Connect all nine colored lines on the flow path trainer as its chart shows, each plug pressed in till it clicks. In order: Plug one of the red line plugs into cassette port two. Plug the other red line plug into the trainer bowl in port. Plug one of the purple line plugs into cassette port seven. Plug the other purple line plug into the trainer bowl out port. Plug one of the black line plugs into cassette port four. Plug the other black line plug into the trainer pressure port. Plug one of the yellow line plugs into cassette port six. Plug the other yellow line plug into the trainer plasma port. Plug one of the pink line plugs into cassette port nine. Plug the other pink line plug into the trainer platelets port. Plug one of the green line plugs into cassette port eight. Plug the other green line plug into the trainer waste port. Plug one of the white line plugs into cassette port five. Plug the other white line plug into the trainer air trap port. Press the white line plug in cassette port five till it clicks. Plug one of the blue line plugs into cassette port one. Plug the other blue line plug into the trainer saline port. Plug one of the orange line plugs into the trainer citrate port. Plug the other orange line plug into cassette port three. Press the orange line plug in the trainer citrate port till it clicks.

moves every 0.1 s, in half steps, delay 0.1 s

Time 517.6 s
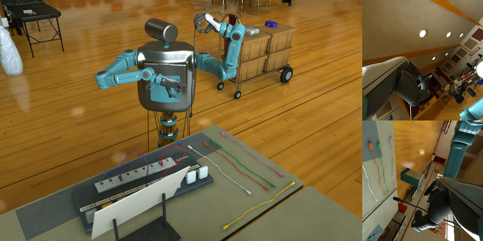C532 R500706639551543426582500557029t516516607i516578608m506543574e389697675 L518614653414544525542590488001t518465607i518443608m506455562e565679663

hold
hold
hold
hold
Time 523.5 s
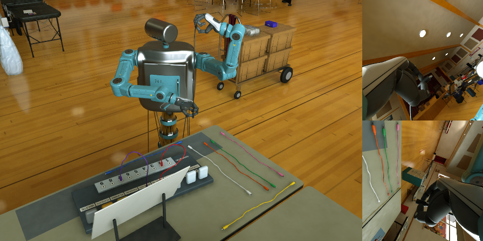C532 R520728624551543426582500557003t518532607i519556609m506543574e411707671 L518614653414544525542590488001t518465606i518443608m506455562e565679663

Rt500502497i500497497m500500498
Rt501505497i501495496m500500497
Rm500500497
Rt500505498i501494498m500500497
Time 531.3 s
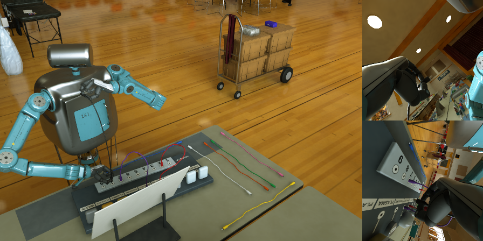C532 R415782554583554485518500598001t518534607i519555608m506545562e310727523 L390669568430544443533590528001t517465606i518443608m506455562e466718645

R555546488 L557544488
R563526488 L563528488
R565516488 L565516488
R563508488 L563508488
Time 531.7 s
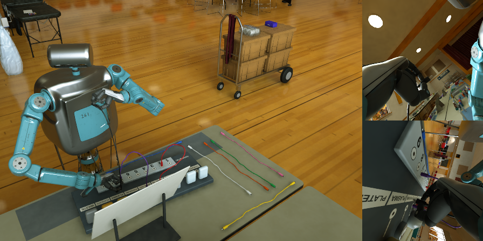C532 R428794551583554485518500598001t518534607i519555608m506545562e321736527 L403681566430544443534590528001t517465606i518443608m506455562e463728650

R557504488 L557504490
R547500491 L545502491
R536498494 L534500494
R522500497 L522498497
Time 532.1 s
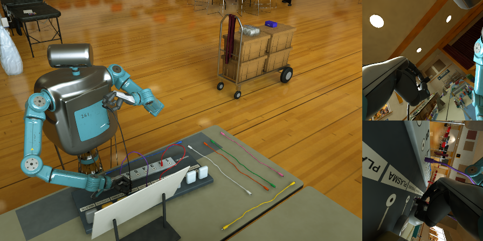C532 R439795549583554485518500598001t518534607i519555608m506545562e332739530 L414683564430544443534590528001t517465606i518443608m506455562e463729650

R512500497 L512498497
L506500498
hold
hold
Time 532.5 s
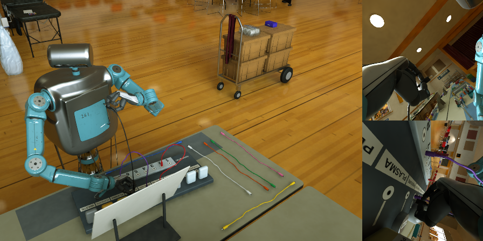C532 R443795548583554485518500598001t518534607i519555608m506545562e335740530 L418683563430544443534590528001t517465606i518443608m506455562e463728650

hold
hold
hold
hold
R500500502
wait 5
R500504500 L500502500
R500508502 L500506500
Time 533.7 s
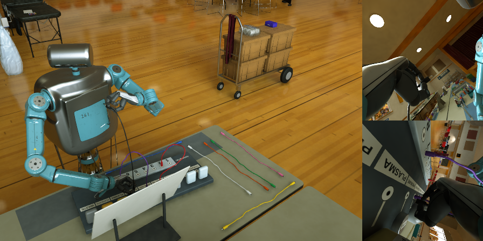C532 R443795549583554485518500598001t518534607i519555608m506545562e335740530 L418683563430544443534590528001t517465606i518443608m506455562e463728650

R500512504e504500502 L500512500
R500514506e504502504 L500516500
R500514504 L500514500
R498512502 L500512500
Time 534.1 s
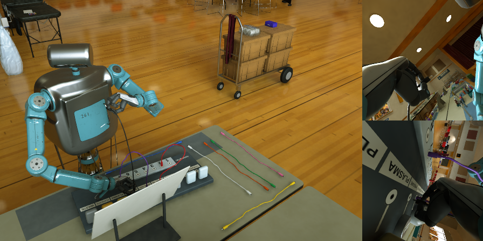C532 R443797549583554485518500598001t518534607i519555608m506545562e336740531 L418685563430544443534590528001t517465606i518443608m506455562e462730650

R498508500 L500508500
R498506502 L500506500
R500506500 L500504500
R498506498 L500506500
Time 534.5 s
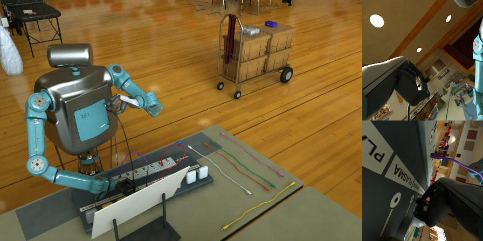C532 R443799550583554485518500598001t518534607i519555608m506545562e336742532 L418687563430544443534590528001t517465606i518443608m506455562e462731651

R498504498 L500506500
R496504498 L500504500
R496506498 L500504500
R496506498500500502500 L500504500
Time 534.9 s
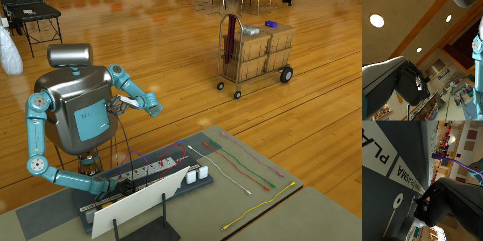C532 R443800550583554485518500598001t518534607i519555608m506545562e336742533 L418688563430544443534590528001t517465606i518443608m506455562e461732651

R496504498502500506500
R496504498503500510500 L500502500
R496504496503500512500
R494504496501500512500 L500502500
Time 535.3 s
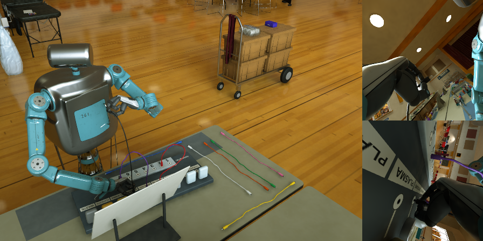C532 R442801550580558486518500598001t518534607i519555608m506545562e337741532 L418688563430544443534590528001t517465606i518443608m506455562e461732651

hold
hold
hold
hold
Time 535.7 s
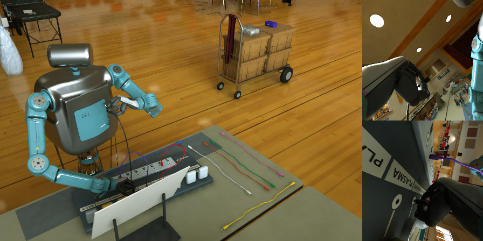C532 R442801550578561486518500598001t518534607i519555608m506545562e338739530 L419689563430544443534590528001t517465606i518443608m506455562e461732651

hold
R494508496t501517490i504483489
R494510494t502520487i505481486
R491514493i505480485
R493516492500500502500t503520487
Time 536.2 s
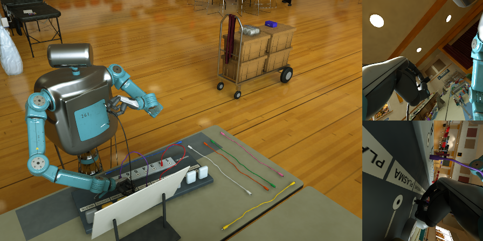C532 R442801550578561486518500598001t518534606i518556609m506545562e338739530 L418689563430544443534590528001t517465606i518443608m506455562e461732651

R491516493
R491514491
R491514491
hold
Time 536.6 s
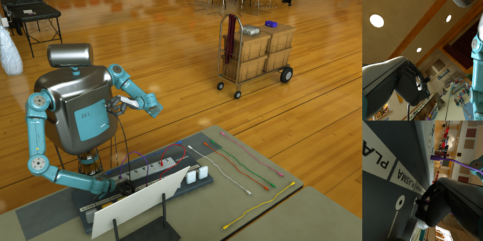C532 R442802549578561487517499598001t517535606i518556609m506545562e338740531 L418689563430544443534590528001t517465606i518443608m506455562e461732651

R491518491
R493520490
R493522492
hold
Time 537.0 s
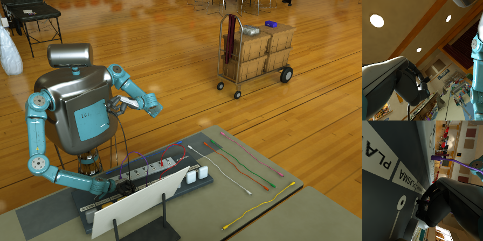C532 R442802549578561487517499598000t517535606i518557609m506545562e338740531 L418689564430544443534590528001t517465606i518443608m506455562e461732651

R491520493
hold
hold
hold
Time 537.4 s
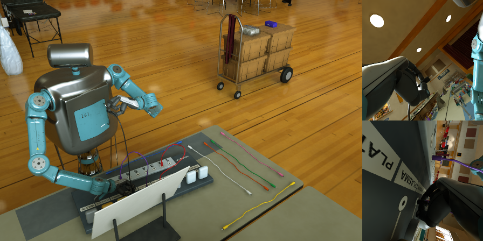C532 R442803549578561487518499598000t516535605i518557609m506545562e338741532 L418689564430544443534590528001t517465606i518443608m506455562e461732651

hold
R493512492
Lt501494498
hold
hold
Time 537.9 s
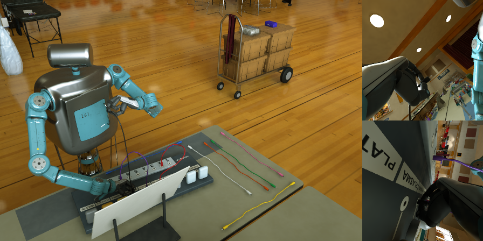C532 R442803549578561487518499598000t516535605i518557609m506545562e338741532 L418688563430544443534590528001t517465607i518443608m506455562e461732651

hold
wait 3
R496504494
R498496498t503515492i504483489
R498494498t501505498i501493497
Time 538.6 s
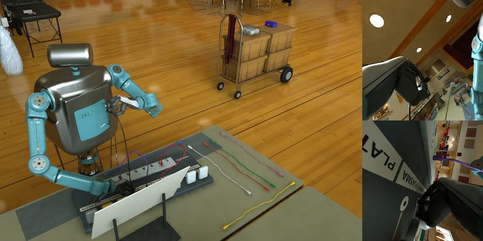C532 R442803549578561486518499598000t516535606i518557609m506545562e338741532 L418689563430544443534590528001t518465607i518443608m506455562e461732651

Rt499500500i500501500
Rt499499500
Rt500498499i500502499
Rt500497499i500502499
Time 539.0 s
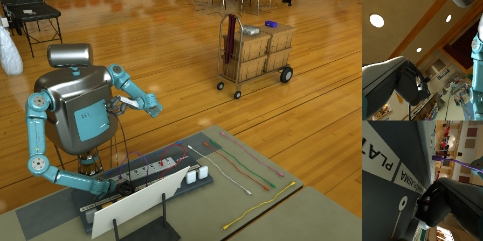C532 R441803549578562486518500598003t516534606i518559610m506545562e338740531 L418688563430544443534590528001t518465607i518443608m506455562e461732651

Rt500494500i499506499m500500502
Rt500496500i499506498m500499506
Rt501499501i500503499m500498507
Rm500499507
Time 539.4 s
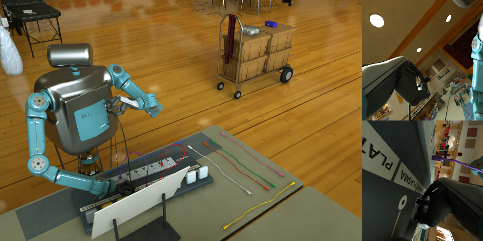C532 R441802549578561486518500598010t516529606i517564608m506544565e338740531 L418689563430544443534590528001t518465607i518443608m506455562e461732651

Ri500499500m500500506
R494498500
R486496503
R470488506
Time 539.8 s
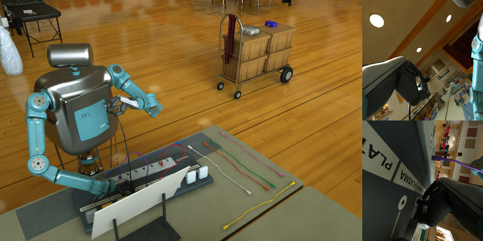C532 R441802549578561486518500598009t517530607i518564608m507543573e337740531 L418689563430544443534590528001t518465607i518443608m506455562e461732651

R459480509e458478477
R445466510e448464469
R437452510e440454466
R439434510e439442462
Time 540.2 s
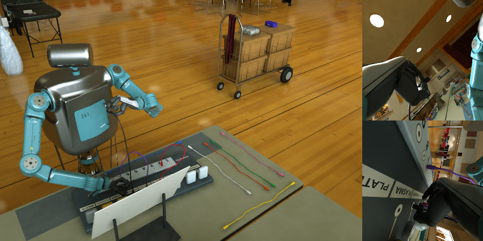C532 R434799550578562486518500598009t517530607i518564608m507543574e329735526 L418689563430544443534590528001t518465607i518443608m506455562e461732651

R445420512e447432462 Le506496504
R453406511e456422465
R461402511e462422473
R472420508e471440482
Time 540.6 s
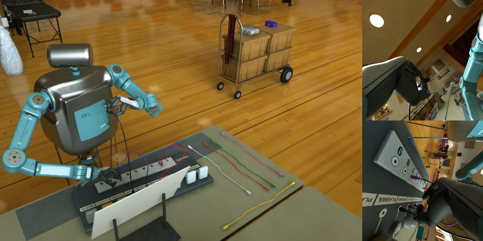C532 R422784552578561486518500598009t517530607i518564608m507543574e318721518 L418689563431544443534590528001t518465607i518443608m506455562e462731652

R482444505e481460489
R492472503e490480495
R498490500
hold
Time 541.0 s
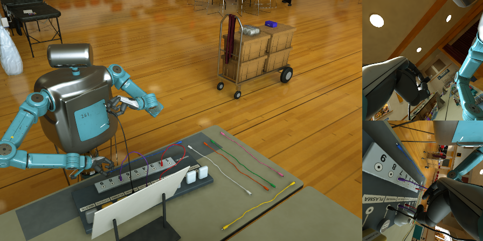C532 R416770554578562486518500598009t517530607i518564608m507543574e313711515 L418689563430544443534590528001t518465607i518443608m506455562e462732652

hold
hold
hold
R500488500 L502510504
R500474500 L507522512
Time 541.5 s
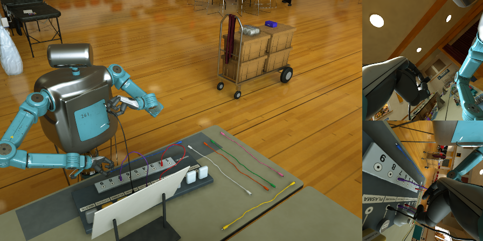C532 R416769554578562486518500598009t517530607i518564608m507543574e313711515 L418689563430544443534590528001t518465607i518443608m506455562e462732652

R500454500502502496500 L516540523500500498500
R500440500504504494500 L522558533498498494500
R500436500505508488500 L525568538497498486500
R498442502509510481500 L525572540496496476500t501493497i502508495
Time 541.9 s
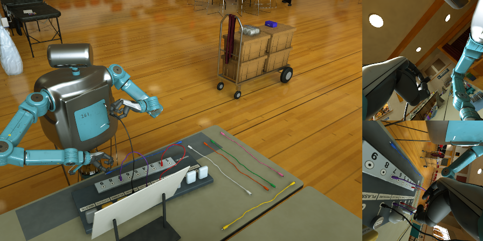C532 R416760554579560486519498598009t517530607i518564608m507543574e311708515 L421697567432545442535589528001t518465607i518443608m506455562e460737658

R498454504512514473500 L525570540494494468500t501492496i502509494
R498466502514516469500 L523564537494494466500t501490495i502510493
R500476502512514473500 L516552531494496470500t501489495i502511493e507500548
R500482500510510477500 L514542525496496474500t501487494i503512492
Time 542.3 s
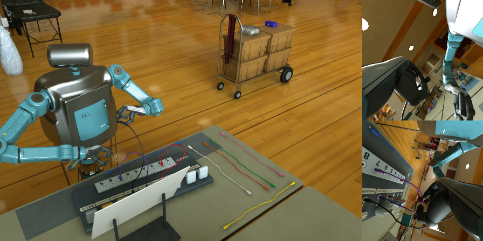C532 R416750554585549483526489596009t517530607i518564608m507543574e304709517 L426710575442553438549583526001t518465607i519443608m506455562e460740670

R500482502511508479500 L511538521496496476500t501491496i502509494
R498486500511506479500 L511538521496496476500t500493497i501508495
R498484498512502477500 L514540523494496476500t500494498i501507496
R498486494514502477500 L516544525494496474500
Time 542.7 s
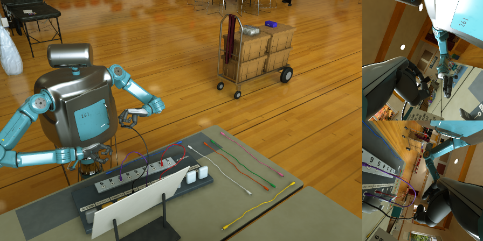C532 R416746554591537480530476592009t517530607i518564608m507543574e296723525 L430719580455561435563573525001t518465607i519443608m506455562e461740678

R495488488516500473500 L516550529494494472500
R493492480518498469500e495604607 L516558533494494466500t501494497
R488498473520496467500e512602613 L519564537493492462500
R484502467518494467500e531586602 L521566539493492462500t501493497i502508495
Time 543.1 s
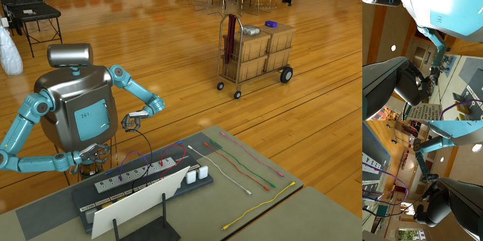C532 R415742552597519485522458588009t517530607i518564608m507543574e293742543 L434731586473566430577558525001t518465607i518443608m506455562e459741688

R484504465518488469500e549568579 L521566537493492462500t501492496i502509494
R485506463516482471500e566550554 L521566537491494462500t500494497i501507495
R487504461512476471500e574534523 L521568537491494462500
R485502457510472473500e574520495 L521568537493492462500
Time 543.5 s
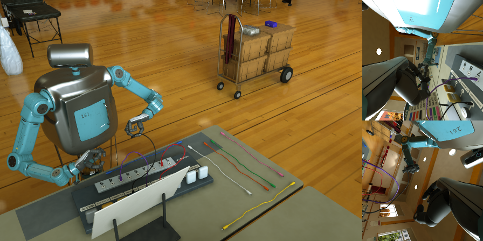C532 R411742545600498494504444583009t517530607i518564608m507543574e301757560 L439745594496566425589536527001t518465607i518443608m506455562e456741701

R485502453507470480500e570506471 L520568535493492462500
R482500449499468486500e569492453 L520568533493492462500
R480498447494468496500e560480440 L520570525494494468500
R480496445488470507500e545468431 L519572513494494474500
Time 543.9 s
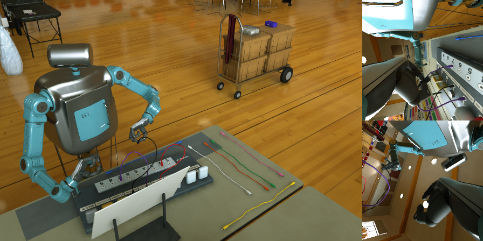C532 R407742536597482514478441578009t517530607i518564608m507543574e316759556 L444759602518560422594512531001t518465607i518443608m506455562e450739714

R480492443487478519500 L518576495497496482500
R478492447486488527500 L514578477t500493497
R479494455488496533500 L514574465500500496500t500494497
R481492461492504535500 L513568461t501492496i502508495
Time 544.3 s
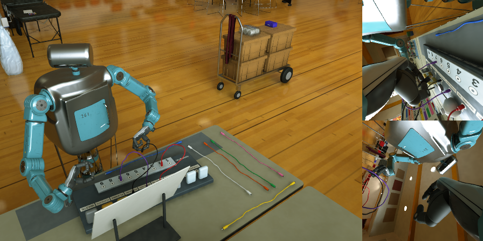C532 R403741527595491530470445578009t517530607i518564608m507543574e321752543 L448773602527555421594501533001t518465607i518443608m506455562e445743714

R486492467494510536500 L514558463t501491496i502509494
R486492473496514536500 L512548465t501489495i502511493
R486494475500518536500 L512536467t501488494i502512492
R488496477502520534500 L510528473t501487493i503513492
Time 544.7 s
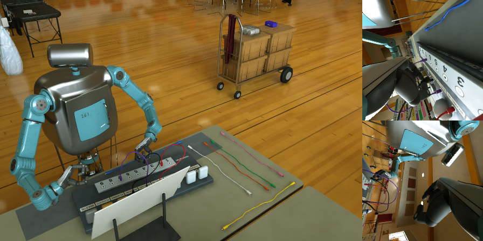C532 R399741518595520525490444582009t517530607i518564608m507543574e313746537 L451788593528554421594500533001t518465607i518443608m506455562e442750705

R489496479506522532500e449474491 L507520481t501488494i502512492
R491494481508524530500 L503512488t500493497i500508495
R491494485512526527500 L502504494t501494498i501507496
R491496485514526525500
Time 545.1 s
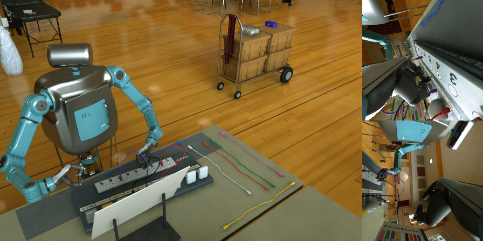C532 R396741513590542512517441579009t517530607i518564608m507543574e303741536 L453792588528554421594500533001t518465607i520443608m506455562e442753699

R493496484514526525500
R493496484514528525500 Lt500494497
R493496484514528525500
R493496484514528525500
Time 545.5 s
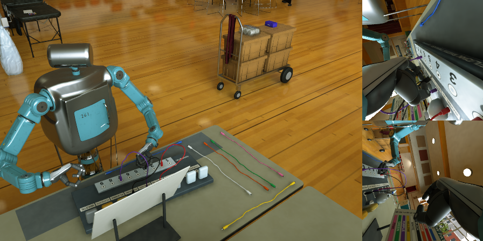C532 R395741509581558499543440567009t517530607i518564608m507543574e294736536 L453792588528554421594500533001t518465607i519443608m506455562e442753699

R495496484516528523500
R495498484517528521500
R495498486517530519500e467450490
R495498486519532515500e467444490
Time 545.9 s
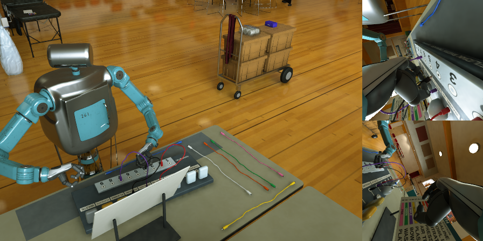C532 R393740506571570492563442552009t517530607i518564608m507543574e287728534 L453792588528554421594500533001t518465607i519443608m506455562e442753699

R495498488519532515500e473442488
R495498486519532515500e477434486
R495496486519532513500e481420481
R495498486521532513500e487406479
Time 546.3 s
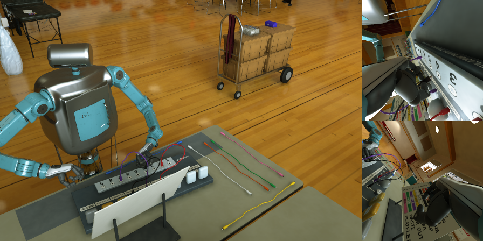C532 R391741502557581487581447524009t517530607i518564608m507543574e281715531 L453792588528555421594500533001t518465607i519443608m506455562e442753699

R495498486521532515500e498406478
R497498486521532515500e505426482
R499498488519530513500e507456489
R499498488519528511500
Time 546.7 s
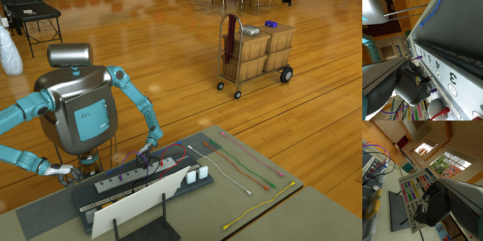C532 R390740499545588487589454497009t517530607i518564608m507543574e280697527 L453792588528554421594500533001t518465607i519443608m506455562e442753699

R497496488515524509500
R497500492511518507500
R498500496506510504500
R498500498502504502500
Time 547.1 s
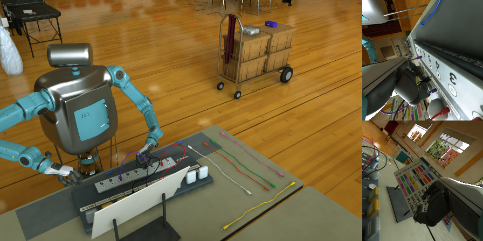C532 R389740497537592490589461477009t517530607i518564608m507543574e281693526 L453792588528555421594500533001t518465607i519443608m506455562e442753699

hold
hold
L500502500498498500500
L500504498492498499500
